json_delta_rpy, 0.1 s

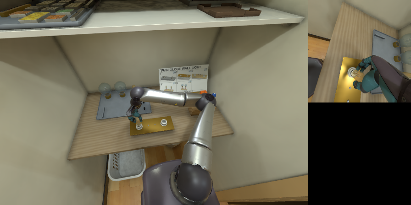R 446 185 960, -18 -37 -91, 39 83 -41, 32, tips 15 23 124, 24 70 125, 6 71 125, -10 40 66, -22 39 59. Base. Camera 20 142 1612, 65 -10 -75, -15 -99 0

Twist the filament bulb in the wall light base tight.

{"arm": {"position": {"x": 0.5, "y": 0.3, "z": 0.0}, "rotation": {"roll": 0.1, "pitch": 0.4, "yaw": -5.9}, "grip": 0.32, "thumb": {"thumb_x": -0.2, "thumb_y": 4.2, "thumb_z": -0.8}, "index": {"index_x": 0.1, "index_y": 3.0, "index_z": 0.1}, "middle": {"middle_x": 0.0, "middle_y": -2.2, "middle_z": -0.7}}}
